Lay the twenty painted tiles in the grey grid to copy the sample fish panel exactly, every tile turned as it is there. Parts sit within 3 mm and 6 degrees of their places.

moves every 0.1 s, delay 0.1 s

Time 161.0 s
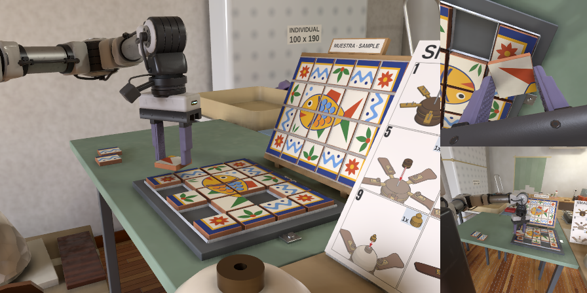C515 R480562436499600501409499541051e428514507

R544501467500470499500e534496465
R544501467499470499500e532497462
R544501467500469499500e530499459
R543502468500469499500e528498457
R538503472500471499500e521498463
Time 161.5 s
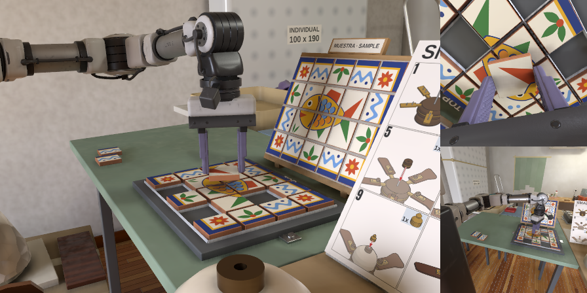C515 R504563418499600500401499485051e446513486

R531503478500473499500e516498468
R523501484500479499500
R515501490500486499500
R507502496
R502501499499498500500
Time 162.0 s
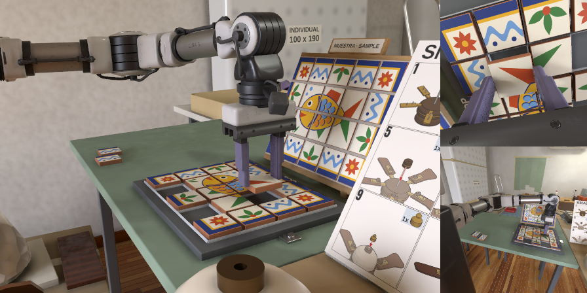C515 R515564411500600500412500453051e452512474

R500500500
hold
R500500500
R500504500
R500509500
R500511500
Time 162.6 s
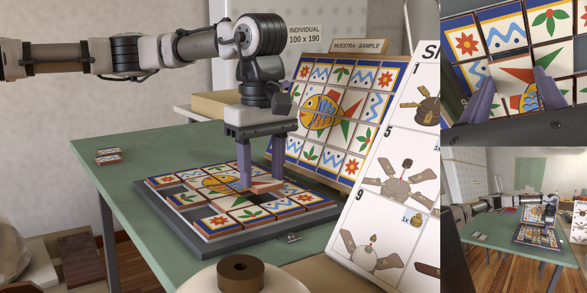C515 R515565410500600500412499453051e452513474

R500509500
R500507500
R500505500
R500503500
R500501500500500500510
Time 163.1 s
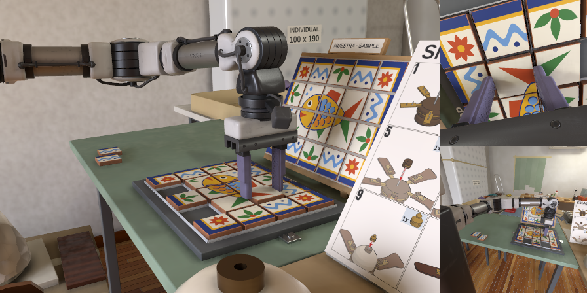C515 R515569410500600500412500453051e452515474

R500500500500500500509
hold
hold
hold
hold
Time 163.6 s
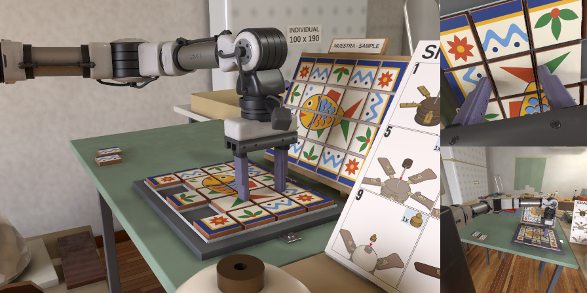C515 R515569410500600500412500453060e452515474

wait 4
R500493500
R499486501
R494482506
R488482513e494489516
R480485522
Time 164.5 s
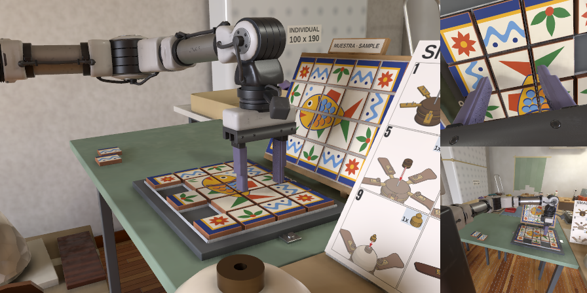C515 R513563412500600500412500453060e451512478

R473489529
R469493534
R466497537e474502540
R464499538e470499541
R464500538500501501500
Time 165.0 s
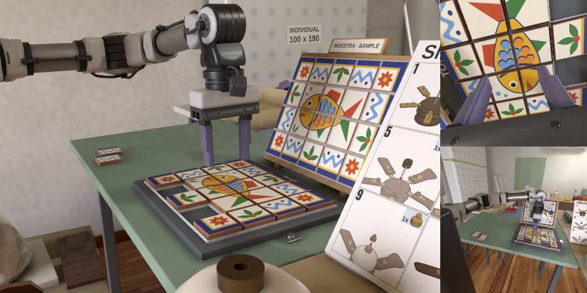C515 R497559429500600500412500453060e437512499

R464500538
R464500538
R464501538e459503533
R465501539e457501531
R465500538e455499528
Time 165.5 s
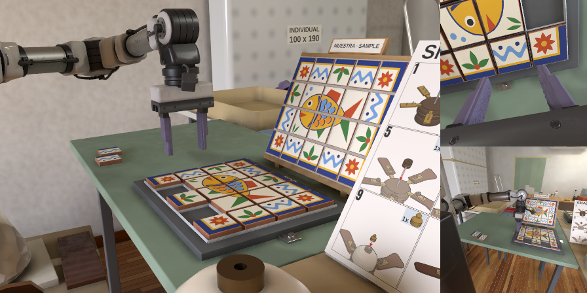C515 R477558449500600499411500454060e416514517

R464501538e451488527
R464499538e448484524
R464500538e447495520
R465499538
R465501538500501501500
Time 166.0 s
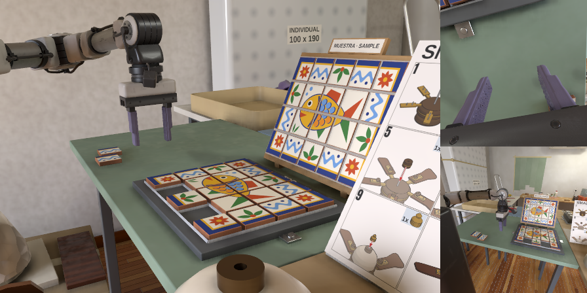C515 R457559469500600499411500454060e387511528

R465502538
R465504538e442504504
R465507537501500500500
R465509536
R470510532
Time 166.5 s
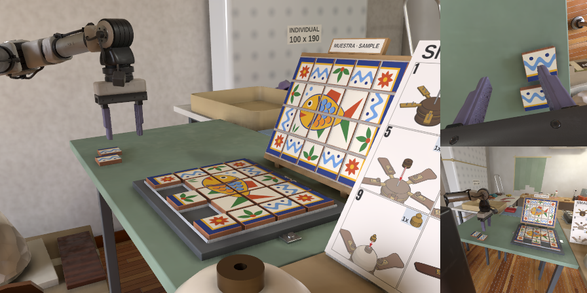C515 R437561489500600500411500455060e355515529

R476509527
R483507519
R488505512
R494503506
hold
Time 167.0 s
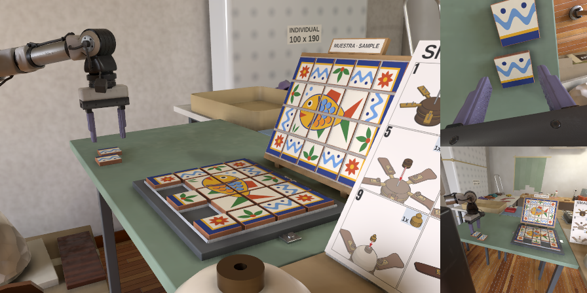C515 R426565500500600500411500454060e341519526

hold
hold
R500506500500501500500e498498500
R500512501e498503499
R500514501499500500500e500507498
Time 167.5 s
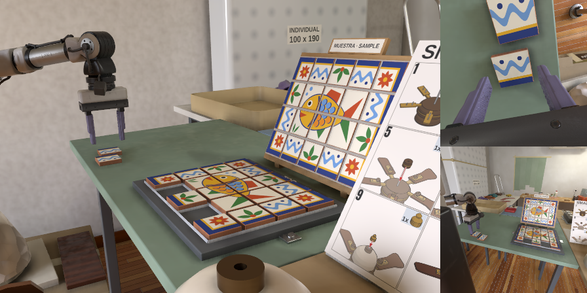C515 R426568500500600500410499455060e341519525

R501513500
R500510500
R500507500
R500504500
R500502500500500500487
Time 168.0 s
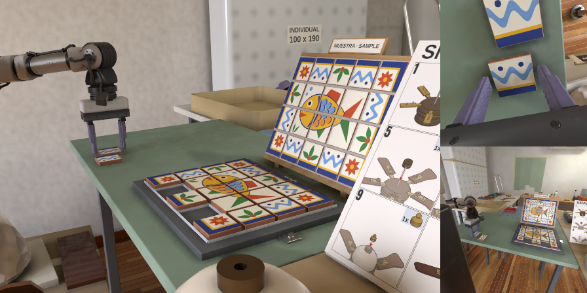C515 R426573501500600499411499455060e340522525

hold
hold
hold
hold
hold
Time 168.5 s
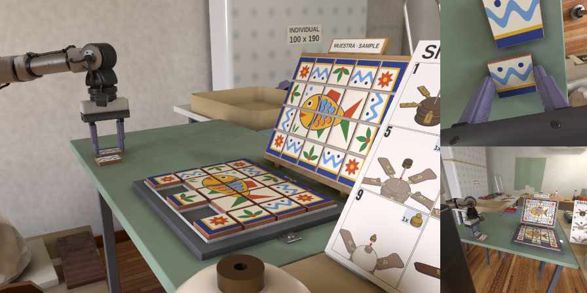C515 R426573501499600499411499455051e340522525

R500498499
R500492499500500500494
R501486499
R505482493500495500500
R509482485500489500500
R515485475500483500500
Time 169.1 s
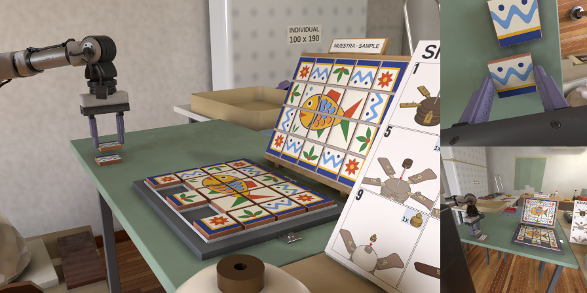C515 R428566498500600499413499450051e345519527

R520489467500478500500e540489508
R524493460500476501500e550489508
R526496457500476500500e554491505
R527498456500476500500
R527499455499476500500
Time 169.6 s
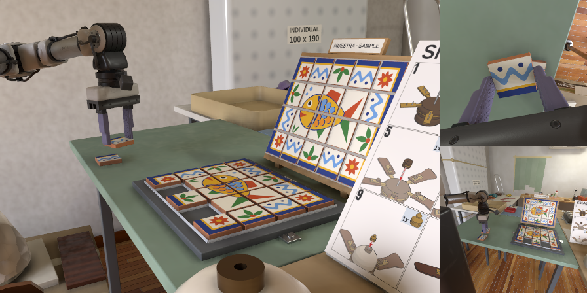C515 R440562479499600500441500420051e371514530

R527500455499476500500
R528500456500476500500
R528500456500476500500
R527500455500476499500e555492480
R527500455500476499500e553492476
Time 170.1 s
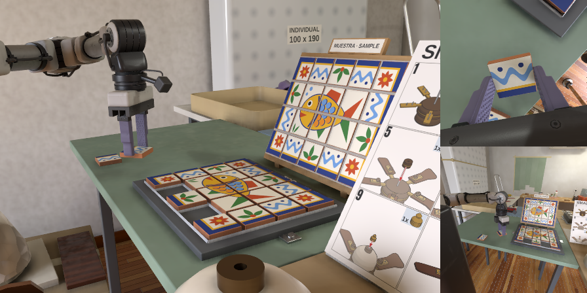C515 R456562455499600499482499402051e404511523

R527500455500476500500e551496473
R527502456499476500500e546497471
R527502457499476499500
R523502462500477499500
R519502469500479500500
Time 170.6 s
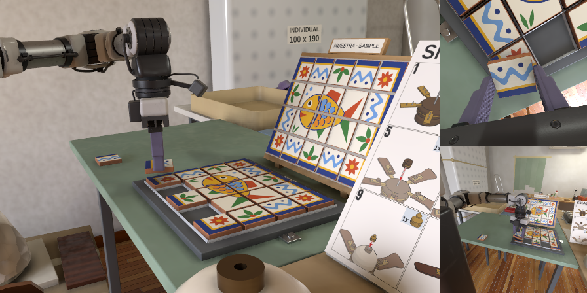C515 R471563431500600499526500404051e429510507

R514502478500484500500
R509501486500489499500
R504500493499494499500
hold
R500500500500500500500
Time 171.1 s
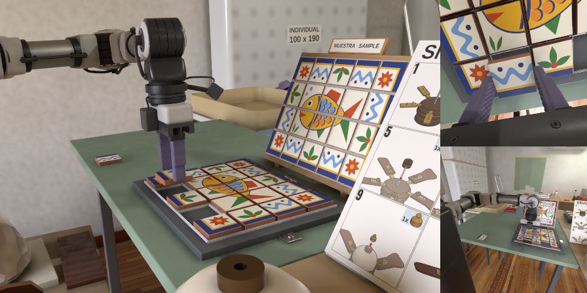C515 R477563422500600499547499412051e435510501

hold
hold
R500504501
R499509500e500501500
R499511500
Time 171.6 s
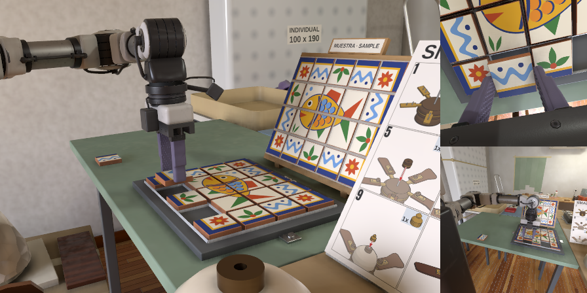C515 R477565422500600500547500412051e435510501

R500509500
R500507500
R500505500
R500503500
R500501500500500500510
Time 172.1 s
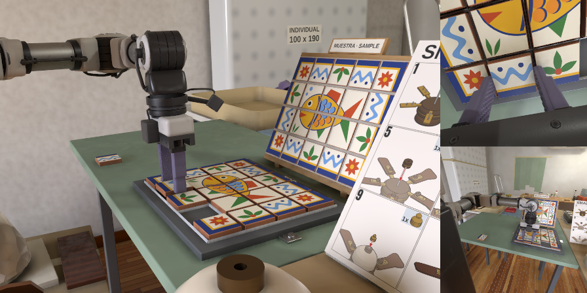C515 R477569422500600500547500412051e435512501

R500501500500500500509
hold
hold
hold
hold
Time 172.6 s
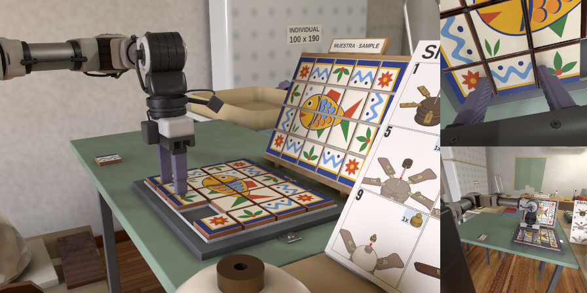C515 R477569422500600500547500412060e435512501

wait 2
R500493500
R499486501
R495482507500506500500
R490482514500513500500
R483485523500519500500e480491519
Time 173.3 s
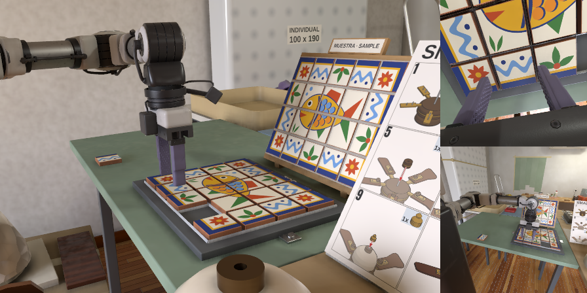C515 R475563424500600500541500409060e432509504

R479489530500524500500
R475493535500526500500
R472496538500527500500
R471499540501527501500e456502529
R471500541501527501500e453504527
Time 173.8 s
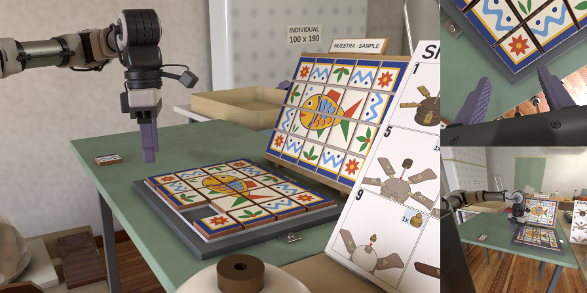C515 R462559442500600499496499400060e412509519

R471500540500527500500e449505524
R471501540500527500500
R471502540500526501500
R472504540500526501500
R472507540501527500500e441507509
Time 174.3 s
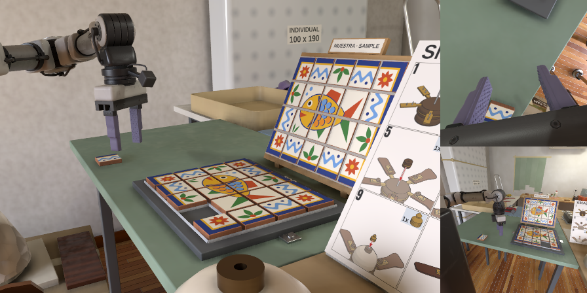C515 R445559463500600499449499414060e382515529

R472509540501527500500e439492505
R475510534500526501500e447491501
R480510528500524500500e458499497
R486508520500518500500
R491505513501512500500
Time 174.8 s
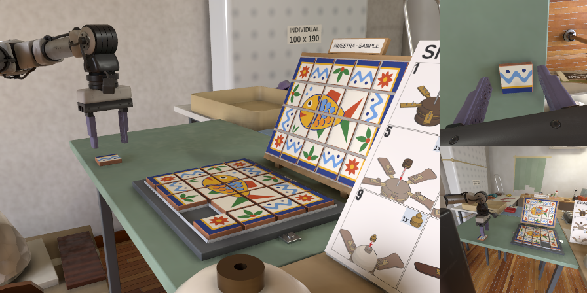C515 R432564481500600499415499447060e355514529

R496502507501506500500
R498501502500502500500
hold
hold
R501506500
